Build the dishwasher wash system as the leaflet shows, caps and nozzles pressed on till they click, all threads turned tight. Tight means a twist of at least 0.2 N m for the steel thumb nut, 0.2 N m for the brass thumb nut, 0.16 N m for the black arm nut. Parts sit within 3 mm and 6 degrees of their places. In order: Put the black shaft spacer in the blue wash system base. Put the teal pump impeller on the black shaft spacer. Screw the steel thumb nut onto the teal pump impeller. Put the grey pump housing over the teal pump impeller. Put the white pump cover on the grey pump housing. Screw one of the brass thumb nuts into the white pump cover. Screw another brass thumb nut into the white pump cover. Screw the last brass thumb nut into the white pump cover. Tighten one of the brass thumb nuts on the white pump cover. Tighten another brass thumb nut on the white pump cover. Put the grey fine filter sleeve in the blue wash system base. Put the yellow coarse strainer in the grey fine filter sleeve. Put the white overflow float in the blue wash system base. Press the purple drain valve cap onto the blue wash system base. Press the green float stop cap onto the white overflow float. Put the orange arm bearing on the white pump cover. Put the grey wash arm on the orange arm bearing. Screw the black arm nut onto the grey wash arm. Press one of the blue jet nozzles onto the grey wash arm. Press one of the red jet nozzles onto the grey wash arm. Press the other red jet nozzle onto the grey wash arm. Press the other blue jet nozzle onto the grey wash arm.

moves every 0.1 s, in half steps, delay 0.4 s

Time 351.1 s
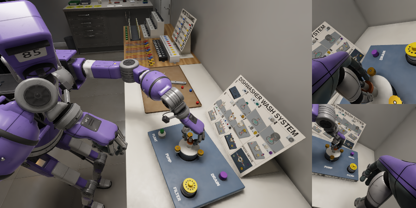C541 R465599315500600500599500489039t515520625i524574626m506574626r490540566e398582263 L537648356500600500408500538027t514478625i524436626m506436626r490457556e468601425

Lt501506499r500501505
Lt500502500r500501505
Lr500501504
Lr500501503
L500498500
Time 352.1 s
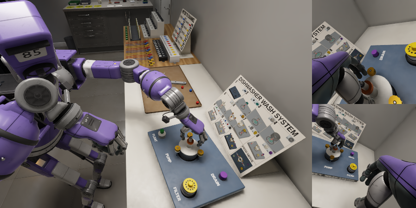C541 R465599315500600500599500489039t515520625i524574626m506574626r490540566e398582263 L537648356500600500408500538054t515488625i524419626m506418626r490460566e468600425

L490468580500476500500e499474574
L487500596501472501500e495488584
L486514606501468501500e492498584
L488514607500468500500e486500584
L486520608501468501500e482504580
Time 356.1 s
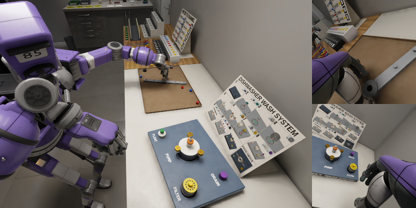C541 R465599315500600500599500489039t515520625i524574626m506574626r490540566e398583263 L517674517500600500472500404054t515488625i524419626m506418626r490460566e435608496

L500500500
hold
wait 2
Lt500495500i500505500m500505500
hold
Li500505500m500506500
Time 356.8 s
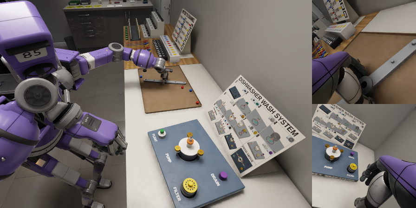C541 R465599315500600500599500489039t515520625i524574626m506574626r490540566e398582263 L517677517500600500472500404054t515488625i524419626m506418626r490460566e436608495

Lt500496500i500506500m500506500
Lt500496500i500506500m500506500
Lt500496500i500506500m500506500
Lt500495500m500506500
Lt500500499i500501500m500506500
Lt501492499i499505499m500503499
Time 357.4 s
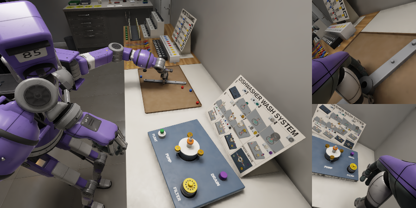C541 R465599315500600500599500489039t515520625i524574626m506574626r490540566e398582263 L517677517500600500472500404039t515482625i524428626m506427626r490460566e436608495

Lt501483497i499508498m500506497r500500497
Lt501479496i499509498m500506497
Lm500507497r500500497
Lt502480495i499511497m500509497r500500497
hold
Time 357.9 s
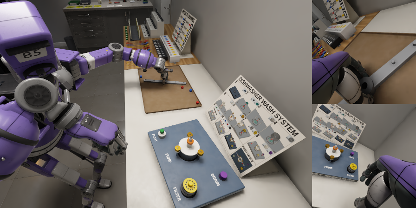C541 R465599315500600500599500489039t515520625i524574626m506574626r490540566e398582263 L517677517500600500472500404035t515481625i524430626m506431626r490460565e436608495

L500498500t502480495r500499497
L500492500
L501480493t502479495i498511497r500499497
L503468479500504500500i498512497m499510496
L506464454500510500500t503478495r500499498
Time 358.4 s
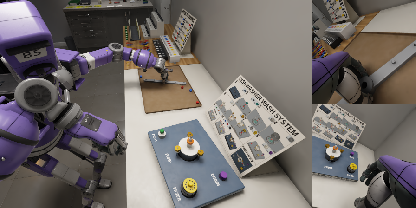C541 R465599315500600500599500489039t515520625i524574626m506574626r490540566e398582263 L517677517500600500472500404034t515480624i525430625m507431625r490459560e436608495

L510466429500514500500r500499498
L510468410499518501500
L513470402499520501500
L513470402500520500500e520484486
L514468397500520500500
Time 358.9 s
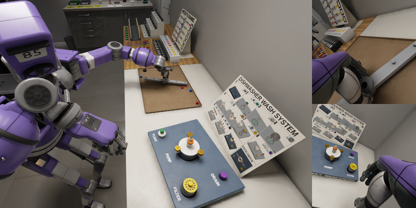C541 R465599315500600500599500489039t515520625i524574626m506574626r490540566e398582263 L518670508501600500466501406034t515480624i524430625m506431625r490458556e435606496

L513468399499520501500
L513470396499520501500
L513470396500520500500
L514470397500520500500e535484467
L513470402499520501500
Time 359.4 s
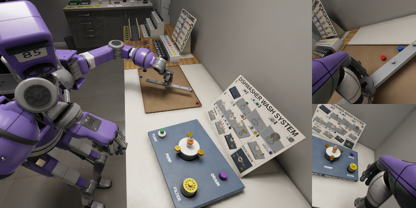C541 R465599315500600500599500489039t515520625i524574626m506574626r490540566e398582263 L521661481500600500449500414034t515480624i524430625m506431625r490457556e440603492

L513468399499520501500
L513468399500520500500
L514470397500522500500e537486453
L513470399500522500500e535480448
L511470400500520500500e534480444
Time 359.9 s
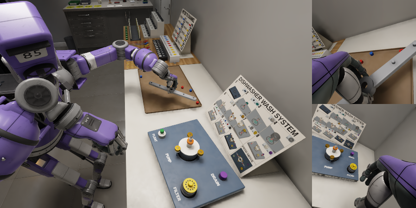C541 R465599315500600500599500489039t515520625i524574626m506574626r490540566e398583263 L524653454500600500434500425034t515480624i524430625m506431625r490457556e449600483

L513468399499520499500
L511474400499520501500
L513470402499520501500
L514468397500520500500
L513468399500520497500e523482429
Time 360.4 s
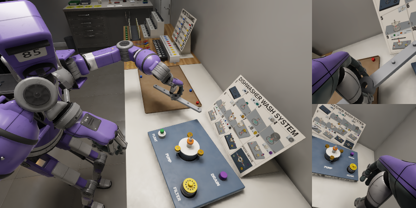C541 R465599315500600500599500489039t515520625i524574626m506574626r490540566e398582263 L528646428500600501422501438034t515480624i524430625m506431625r490457556e457596472

L513470399499520499500e518478425
L513468399500520500500
L513468399500520500500
L513474399500520500500
L513470402499520499500
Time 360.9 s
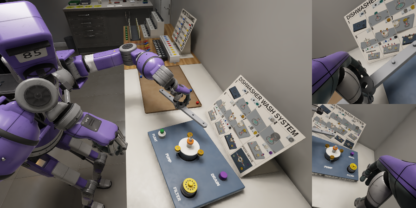C541 R465599315500600500599500489039t515520625i524574626m506574626r490540566e398583263 L531638401500600500411500453034t515480624i524430625m506431625r490457556e464593454

L513470402499520499500
L511474403499520499500
L509488414500518497500
L509506433500514497500
L506512460499508499500t501478494m500509497r500499500
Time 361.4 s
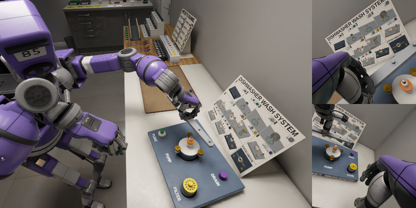C541 R465599315500600500599500489039t515520625i524574626m506574626r490540566e398582263 L535629371499600500404499473034t515480624i524430625m506431625r490457556e467589425

L502508483
hold
hold
L501498501
hold
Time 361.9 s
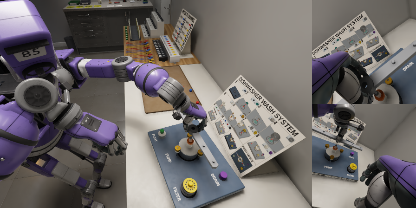C541 R465599315500600500599500489039t515520625i524574626m506574626r490540566e398582263 L536629356499600500401499483034t515480624i524430625m506431625r490457556e464590410

hold
hold
L499518501501498499500
L497536503e507512507
L499540501500498500500e506512505
L500530500
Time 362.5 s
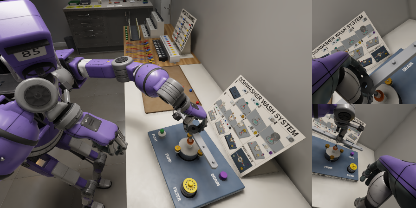C541 R465599315500600500599500489039t515520625i524574626m506574626r490540566e398582263 L537629356500600500401500483034t514480624i524430625m506431625r490456556e464590410

L500520500500498500500
L500518500
L499514499
L500514500
L500512500t503478495
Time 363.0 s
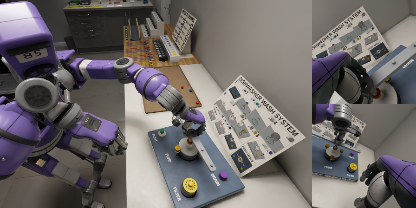C541 R465599315500600500599500489039t515520625i524574626m506574626r490540566e398583263 L536637356500600500402500482034t514480624i524430625m506431625r490456556e465593411

L500510500
L500508500
L499508501
L500506500
L500502500
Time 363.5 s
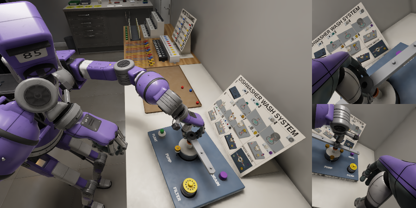C541 R465599315500600500599500489039t515520625i524574626m506574626r490540566e398583263 L536641356500600500402500481034t515480624i524430625m506431625r490456556e465595411

hold
hold
L500510500
L500522500
L500520500
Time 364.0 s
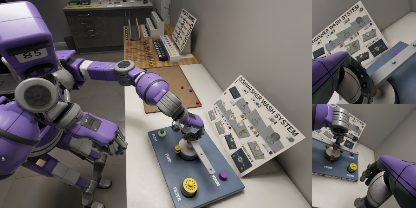C541 R465599315500600500599500489039t515520625i524574626m506574626r490540566e398583263 L536642356500600500402500481034t515480624i524430625m506431625r490456556e465596412

L500510500
hold
hold
L500502500t502483497i499509498m500507498
Lt501494499i500503499m500502499
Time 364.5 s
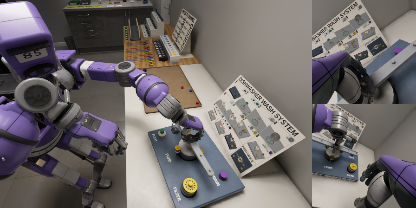C541 R465599315500600500599500489039t515520625i524574626m506574626r490540566e398583263 L536646356500600500402500481034t515480624i524430625m506431625r490456556e465598412

L500500500t500501500i500499500m500499500
Lt500501500i500499500m500499500
Lt500502500i500498500m500498500
Lt500502500i500498500m500498500
Lt500505500i500493500m500493500r500501502
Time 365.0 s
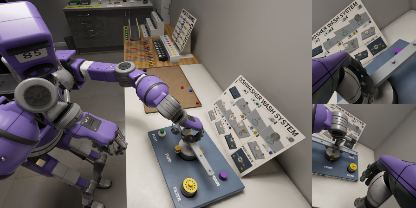C541 R465599315500600500599500489039t515520625i524574626m506574626r490540566e398583263 L536646356500600500402500481037t515481624i525429625m506430625r490456556e465598412

Lt500507500i499491500m500490500r500501505
Lt500504500m500492500r500501505
Lr500501505
Lr500501505
Lr500501504
Lr500501503
hold
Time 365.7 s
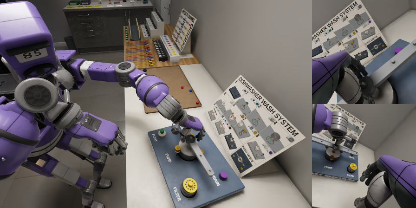C541 R465599315500600500599500489039t515520625i524574626m506574626r490540566e398583263 L536646356500600500402500481054t515488624i524419625m506419625r490458560e465598412

L500494500
L500474503
L499456513500502500500
L498458547500504500500
L498472584500506500500e515478597
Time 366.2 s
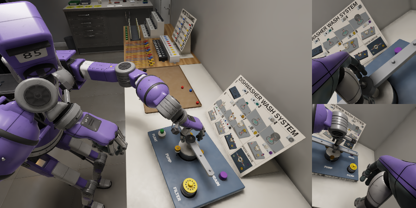C541 R465599315500600500599500489039t515520625i524574626m506574626r490540566e398583263 L536645356500600500402500481054t515488624i524419625m506419625r490459566e465598412

L497484605499508501500e510482618
L496496612500510503500
L495502611501510501500
L496504612500510500500
L498510611499510501500e476508605
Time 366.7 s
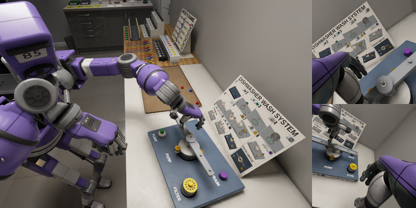C541 R465599315500600500599500489039t515520625i524574626m506574626r490540566e398583263 L536637372501600500401501485054t515488624i524419625m506419625r490459566e467592430

L498518611500510503500e470508597
L496524609501510501500e467512588
L495526611501510501500
L496526609499510501500
L496526606499510501500
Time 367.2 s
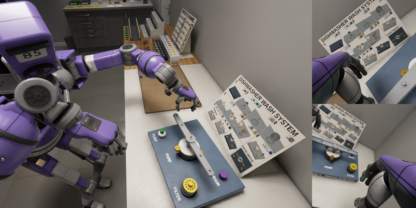C541 R465599315500600500599500489039t515520625i524574626m506574626r490540566e398582263 L535639401500600500400501495054t515488624i524419625m506419625r490459566e463594459

L496526609500508500500
L496526609500508500500e455512559
L498526608500510500500e456508552
L496524606500510500500e457510545
L496524609500510500500
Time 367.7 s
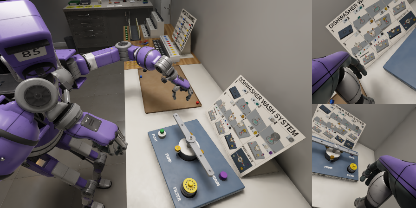C541 R465599315500600500599500489039t515520625i524574626m506574626r490540566e398582263 L534645428500600500400500503054t515488624i524419625m506419625r490459566e454599477

L496526609500508500500
L496528609500508500500
L498526608500510500500
L497526605500510500500
L496528598500508500500
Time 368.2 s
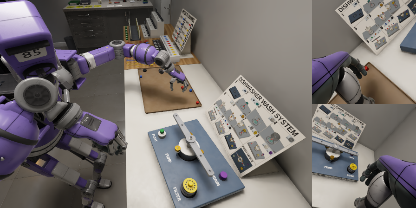C541 R465599315500600500599500489039t515520625i524574626m506574626r490540566e398582263 L533652457500600500401500512054t515488624i524419625m506419625r490459566e442602491

L497530578501506501500
L499530555503504500500
L500520527501504499500
hold
L500500500500500500500
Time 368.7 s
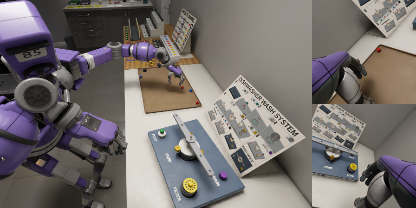C541 R465599315500600500599500489039t515520625i524574626m506574626r490540566e398582263 L532660487500600500402500521054t515488624i524419625m506419625r490459566e435607496

hold
hold
L500500500
B501500504
B504500514
B507500528
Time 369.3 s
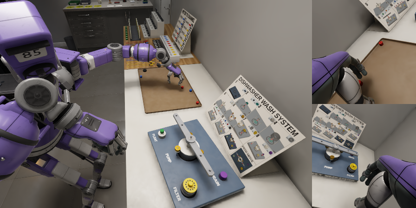C541 R465599315500600500599500489039t515520625i524574626m506574626r490540566e398582263 L532663490500600500402500522054t515488624i524419625m506419625r490459566e436608495

B510501542
B513501553
B515501563
B516501569
B518501574
B518501575
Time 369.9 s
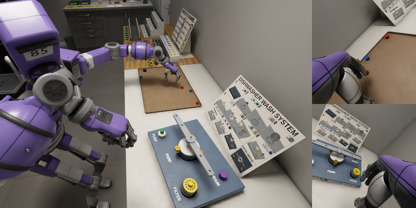C541 R474599325500600500600500498039t515520625i524574626m506574626r490540566e417582268 L525662505500600500401500513054t515488624i524419625m506419625r490459566e426608503

B517501570
B515501563
B513501555
B510500544
B507500531
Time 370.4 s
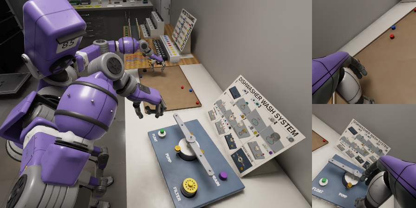C541 R496599355500600500597500525039t515520625i524574626m506574626r490540566e456582285 L497663543500600500401500486054t515488624i524419625m506419625r490459566e403608514

B504500515
hold
hold
hold
hold
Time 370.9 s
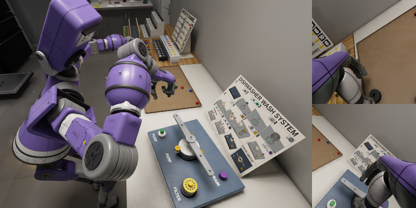C541 R505599377500600500591500541039t515520625i524574626m506574626r490540566e475582299 L475663562500600500405500470054t515488624i524419625m506419625r490459566e389608518

hold
L503530500t500496500i500503500m500503500
L503558500i500502500m500502500
L503564500t501487499i500506500m500506499r500500498
L503550503t500497500i500503500m500503500r500500501
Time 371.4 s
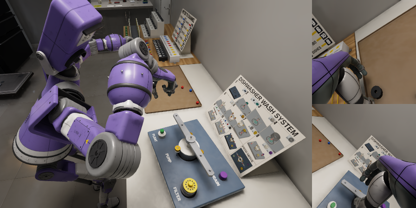C541 R505599377500600500591500541039t515520625i524574626m506574626r490540566e474582299 L475663562500600500405500470054t515488624i524419625m506419625r490459566e389608518

L501536501t501491499i500506499m500506499r500500499
L501524499t500504501i501500500m500500501r500500501
L500512500t500504500i500499500
hold
Lm500499500
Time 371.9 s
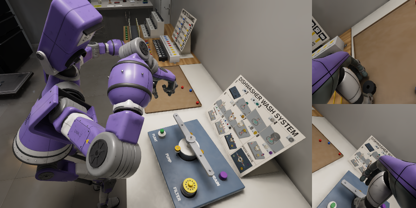C541 R505599377500600500591500541039t515520625i524574626m506574626r490540566e474582299 L476676562500600500405500470039t515479624i524425625m506425625r490459566e392614517

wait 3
L500502500m500499500
hold
L499502499
hold
L500502500
hold
Lt500495500i500505500m500505500
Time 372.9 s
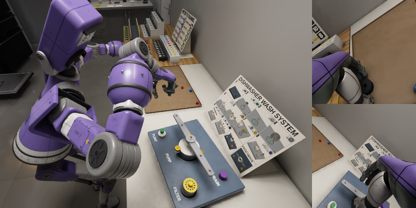C541 R505599377500600500591500541039t515520625i524574626m506574626r490540566e474582299 L476678562500600500405500470044t515483624i524424625m506424625r490459566e392614517

hold
Lm500505500
Lt500496500i500505500m500505500
Li500505500m500505500
Lt500496500i500505500m500505500
Lt500496500i500505500m500505500
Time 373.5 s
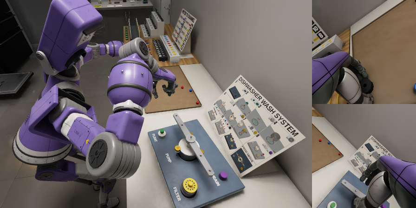C541 R505599377500600500591500541039t515520625i524574626m506574626r490540566e474582299 L476678562500600500405500470036t515480624i524428625m506428625r490459566e392614517

Lt500496500i500505500m500505500
Lt499500500i500505500m500505500
Lt500496499i500501499m500501499
Lt500491498i499502499m500502498r500500498
Lt501486497i499503499m500503498r500500497
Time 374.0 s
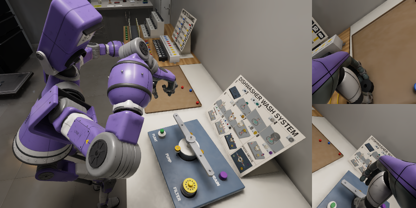C541 R505599377500600500591500541039t515520625i524574626m506574626r490540566e474582299 L476677562500600500405500470027t515477625i524435626m506436626r490459566e392614517

Li499505499
Lm499505499r500500497
L500500500r500500497
L500494500m500505498
L502484491r500499497
L507468477
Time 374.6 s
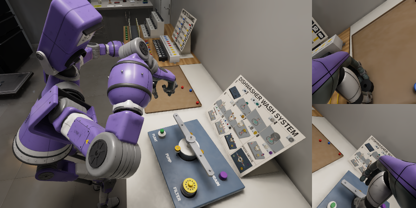C541 R505599377500600500591500541039t515520625i524574626m506574626r490540566e474582299 L476678562500600500405500470025t515476624i524435625m507436625r490459563e392614517

L513460453
L518462425500502500500r500499497
L524464404e478476504
L525464397e485478502
L525464397499502501500e494486500
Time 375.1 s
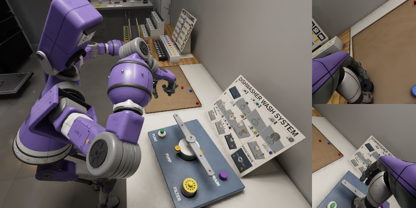C541 R505599377500600500591500541039t515520625i524574626m506574626r490540566e474582299 L477673559500600500405500470025t515475624i524435625m506436625r490458559e389612518

L524464398e503488500
L525466397497502500500e516488501
L527466395499502499500
L527466395500502500500
L527464398
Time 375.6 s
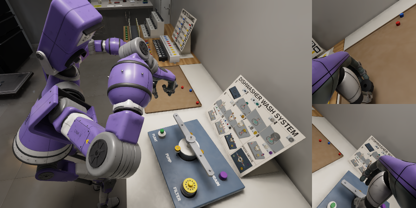C541 R505599377500600500591500541039t515520625i524574626m506574626r490540566e474582299 L482664535500600501404500471025t515475624i524435625m507436625r490458556e385607518

L530466401499502501500
L538466400499504501500
L544464400e571482483
L544464400e575478479
L540466401500502500500e574482475
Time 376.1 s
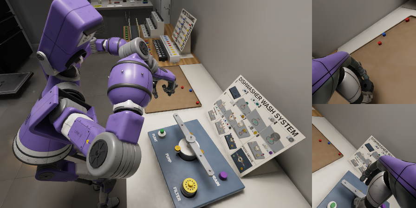C541 R505599377500600500591500541039t515520625i524574626m506574626r490540566e474583299 L489654507500600501404501472025t515475624i524435625m507436625r490458556e392605518

L534466399e576486469
L531462396499502499500e572478465
L525466397500502500500
L521464395500502500500
L515466393
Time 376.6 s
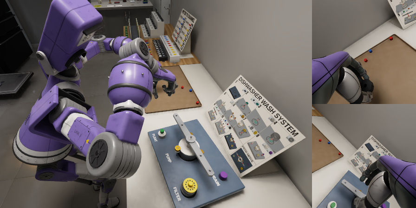C541 R505599377500600500591500541039t515520625i524574626m506574626r490540566e474582299 L501644478500600501403500475025t515475624i524435625m507436625r490458556e415600511

L510464393500504500500e564474447
L507464393e560470441
L507466393e560470433
L515468396e557470427
L517482408500502500500
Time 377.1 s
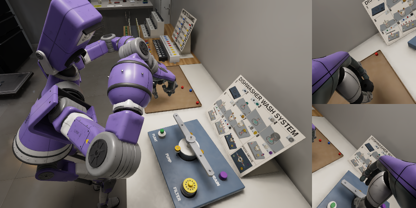C541 R505599377500600500591500541039t515520625i524574626m506574626r490540566e474582299 L506636452500600500403500476025t515475624i524435625m507436625r490458556e430596501

L516502428
L512510457499502499500
L506508481
hold
hold
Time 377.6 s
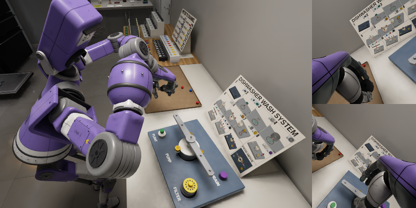C541 R505599377500600500591500541039t515520625i524574626m506574626r490540566e474582299 L509628425500600501403500478025t515475624i524435625m507436625r490458556e445589483

hold
B501500496
B505500486
B511500472
B516499458
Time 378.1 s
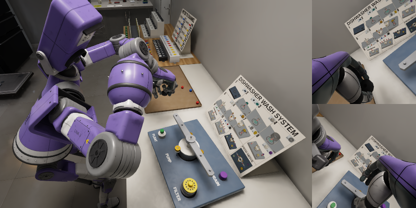C541 R505599377500600500591500541039t515520625i524574626m506574626r490540566e474582299 L510629419500600500402500478025t515475624i524435625m507436625r490458556e448589479

B521499446
B524499437
B526498431
B527498428
B528498427
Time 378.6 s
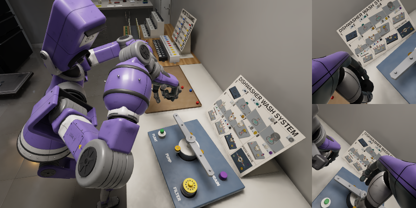C541 R509599365500600500596500529039t515520625i524574626m506574626r490540566e469582291 L519629406500600500400500490025t515475624i524435625m507436625r490458556e465589473

B526498430
B524498436
L497500500 B521499445
B516500457
B511500471
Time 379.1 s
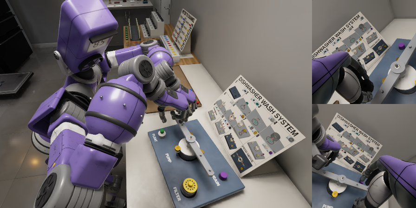C541 R512599337500600500600500503039t515520625i524574626m506574626r490540566e454582276 L533629374500600500401500517025t515475624i524435625m507436625r490458556e498589453

B505500486
hold
hold
hold
hold
